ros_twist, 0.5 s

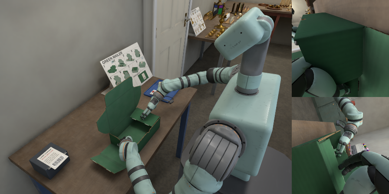R 477 -99 74, 39 32 -86, -14 95 29, 61, tips 12 1 104, 17 77 105, 4 73 105. L 493 116 34, 78 4 -63, -5 100 1, 0, tips 12 -31 104, 18 -40 105, 4 -41 104. Base. Camera 20 599 804, 44 -68 -58, -84 -55 0

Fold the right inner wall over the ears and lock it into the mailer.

right_twist: {linear: {x: 0.008, y: -0.009, z: -0.046}, angular: {x: -0.22, y: -0.17, z: -0.11}}
right_gripper: {position: 0.055}
right_thumb: {thumb_x: 0.000, thumb_y: 0.000, thumb_z: 0.000}
right_index: {index_x: 0.000, index_y: -0.001, index_z: -0.001}
right_middle: {middle_x: 0.000, middle_y: -0.015, middle_z: 0.000}
left_twist: {linear: {x: 0.000, y: 0.000, z: 0.000}, angular: {x: 0.00, y: 0.00, z: 0.00}}
left_gripper: {position: 0.000}
left_thumb: {thumb_x: 0.000, thumb_y: 0.000, thumb_z: 0.000}
left_index: {index_x: 0.000, index_y: 0.000, index_z: 0.000}
left_middle: {middle_x: 0.000, middle_y: 0.000, middle_z: 0.000}
cmd_vel: {linear: {x: 0.000, y: 0.000}, angular: {z: 0.000}}
